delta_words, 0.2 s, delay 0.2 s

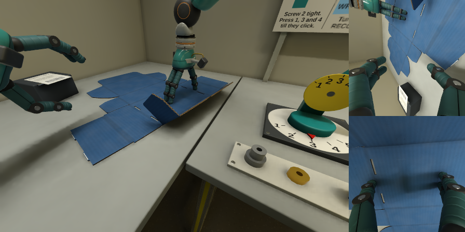R 32 206 453, -1 100 1, -69 0 -72, 126, tips 0 -75 146, 12 74 147, -12 74 146. L -224 99 272, 29 58 76, -21 82 -54, 87, tips 0 53 146, 12 -52 147, -12 -52 147. Base. Head -46 35. Camera 1042, 0 57 82, 100 0 0

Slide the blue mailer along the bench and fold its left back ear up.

R right 10 down 14 near 37 tipnear 1 tipright 1 close 9t500506502i500493502m500496502 L down 1 away 1 tipaway 0 open 1t500500500i500500500m500500500
